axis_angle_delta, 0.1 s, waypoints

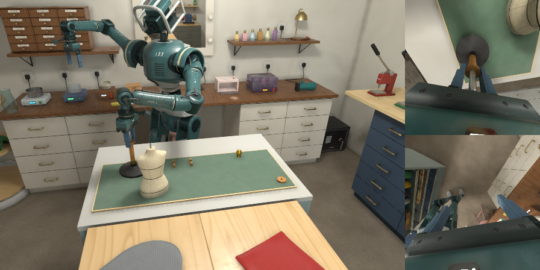R 343 -439 346, 0 0 -100, 0 -100 0, 110. L 532 297 150, 0 0 -100, 90 43 0, 31. Base. Camera 1153 1212 730, -69 -57 -45, -64 77 0

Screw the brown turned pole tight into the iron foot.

right position: 0.0 0.0 -0.1
left position: 0.0 0.1 0.0; rotation: 0.00 0.00 -1.00 51.1; gripper: 0.0
base: -0.1 0.1 0.0
